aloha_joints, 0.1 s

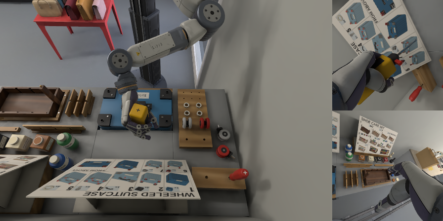R joints 114 10 -87 110 -102 95 -81, 446 68 465, 0 0 -100, 100 0 0, 96, tips 15 -12 123, 21 106 124, 4 106 125, -13 107 122, -28 104 102. L joints 10 65 -20 104 8 -81 -10, 481 603 228, -15 91 -39, -92 1 39, 11, tips 16 -32 122, 25 -77 126, 5 -38 102, -9 -30 90, -20 -35 101. Torso joints 820. Base. Camera 618 762 723, -38 -30 -87, -63 78 1
[0.183, 1.137, -0.349, 1.813, 0.135, -1.408, -0.167, 0.11, 0.016, -0.032, 0.122, 0.025, -0.077, 0.126, 0.005, -0.038, 0.102, -0.009, -0.030, 0.090, -0.020, -0.035, 0.101, 1.988, 0.179, -1.514, 1.914, -1.778, 1.660, -1.422, 1.00, 0.015, -0.012, 0.123, 0.021, 0.106, 0.124, 0.004, 0.106, 0.125, -0.013, 0.107, 0.122, -0.028, 0.104, 0.102, 0.820, 0.000, 0.000, 0.000]

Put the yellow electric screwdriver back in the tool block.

[0.179, 1.176, -0.309, 1.665, 0.181, -1.347, -0.160, 0.00, 0.018, -0.067, 0.109, 0.024, -0.064, 0.125, 0.005, -0.032, 0.095, -0.008, -0.024, 0.080, -0.018, -0.036, 0.101, 1.987, 0.180, -1.515, 1.916, -1.779, 1.659, -1.421, 1.00, 0.015, -0.012, 0.123, 0.021, 0.106, 0.124, 0.004, 0.106, 0.125, -0.013, 0.107, 0.122, -0.028, 0.104, 0.102, 0.820, 0.000, 0.000, 0.000]
